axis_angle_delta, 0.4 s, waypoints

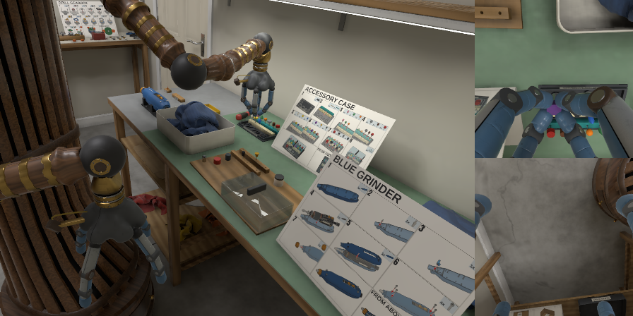R 503 -304 57, 0 0 -100, 0 100 0, 195, tips 0 -110 179, 109 0 179, 0 109 179, -109 0 179. L 566 553 140, 1 1 -100, -99 -14 -1, 13, tips 0 16 178, 16 0 178, 0 -16 178, -16 0 178. Base. Camera 904 -734 663, -26 83 -50, 94 34 7

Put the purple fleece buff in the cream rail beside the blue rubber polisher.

right position: 0.0 0.1 0.0; rotation: -1.00 0.06 -0.03 0.1
left position: 1.2 9.7 -3.4; rotation: 0.63 -0.66 0.42 1.2; gripper: 0.0; thumb: 0.0 -0.6 -0.3; index: -1.0 -0.1 -0.5; middle: 0.1 1.0 -0.6; ring: 1.1 0.0 -0.6
base: 0.0 0.0 0.0
